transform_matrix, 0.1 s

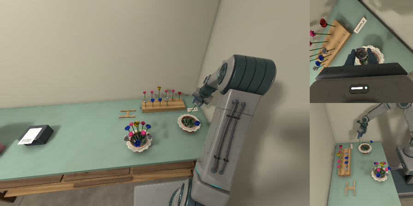R 592 -206 180, 32 2 -95, -66 -71 -24, 35. Base. Camera 7 142 736, 74 -7 -67, -10 -100 0
matrix: 0.680 -0.661 0.317 0.592 -0.702 -0.711 0.024 -0.206 0.210 -0.240 -0.948 0.180; gripper: 0.035
base: 0.000 0.000 0.000

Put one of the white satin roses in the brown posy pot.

matrix: 0.565 -0.761 0.320 0.545 -0.813 -0.579 0.060 -0.224 0.140 -0.294 -0.946 0.186; gripper: 0.030
